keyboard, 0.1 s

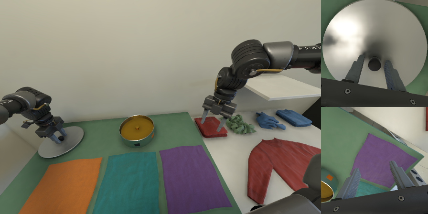R 225 354 335, -12 98 -13, 75 0 -66, 61. L -583 523 389, 0 100 0, -5 0 100, 42. Base. Head -14 37. Camera 1397, 0 61 80, 100 0 0

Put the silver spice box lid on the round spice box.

-
